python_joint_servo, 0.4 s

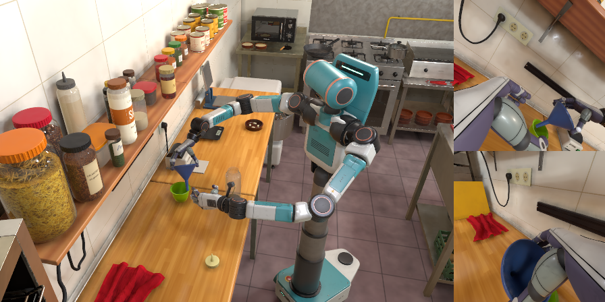R joints 34 68 -35 92 79 -39 38, 580 -369 244, 20 54 -81, 96 -27 6, 93, tips 15 -14 120, 21 108 117, 4 106 122, -13 108 119, -28 100 99. L joints 59 16 -64 64 -57 34 -167, 607 -135 282, -34 -91 -25, -94 34 4, 75, tips 15 -3 122, 21 -92 122, 4 -93 123, -12 -93 120, -28 -92 103. Torso joints 599. Camera 1203 978 1347, -45 -69 -57, -84 54 0
right.servo_j([0.590, 1.190, -0.618, 1.607, 1.384, -0.678, 0.657])
right.gripper.move(0.093)
right.move_thumb(0.015, -0.014, 0.120)
right.move_index(0.021, 0.108, 0.117)
right.move_middle(0.004, 0.106, 0.122)
right.move_ring(-0.013, 0.108, 0.119)
right.move_little(-0.028, 0.100, 0.099)
left.servo_j([1.032, 0.285, -1.115, 1.119, -0.999, 0.594, -2.913])
left.gripper.move(0.075)
left.move_thumb(0.015, -0.003, 0.122)
left.move_index(0.021, -0.092, 0.122)
left.move_middle(0.004, -0.093, 0.123)
left.move_ring(-0.012, -0.093, 0.120)
left.move_little(-0.028, -0.092, 0.103)
torso.move(0.599)

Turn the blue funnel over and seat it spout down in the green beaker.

right.servo_j([0.760, 1.136, -0.697, 1.602, 1.111, -0.947, 0.706])
right.gripper.move(0.091)
right.move_thumb(0.014, -0.008, 0.121)
right.move_index(0.021, 0.102, 0.119)
right.move_middle(0.004, 0.101, 0.124)
right.move_ring(-0.012, 0.104, 0.120)
right.move_little(-0.028, 0.100, 0.100)
left.move_thumb(0.015, -0.002, 0.122)
left.move_little(-0.028, -0.093, 0.103)
